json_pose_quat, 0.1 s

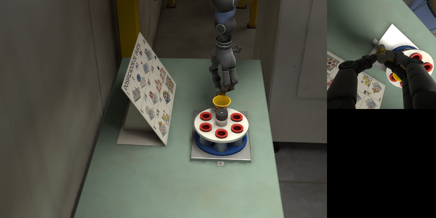R 634 -274 976, 1 0 -100, -63 78 0, 19, tips 0 -22 177, 15 20 177, -15 18 177. Base. Camera 567 1258 2009, 15 -79 -60, -99 -17 -3
{"arm": {"position": [0.634, -0.274, 0.976], "rotation": [0.004, -0.332, 0.943, 0.000], "gripper": 0.019, "thumb": [0.000, -0.022, 0.177], "index": [0.015, 0.020, 0.177], "middle": [-0.015, 0.018, 0.177]}, "base": [0.000, 0.000, 0.000]}

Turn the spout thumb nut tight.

{"arm": {"position": [0.632, -0.274, 0.976], "rotation": [-0.001, -0.129, 0.992, -0.001], "gripper": 0.004, "thumb": [0.000, -0.011, 0.173], "index": [0.015, 0.014, 0.176], "middle": [-0.015, 0.012, 0.175]}}
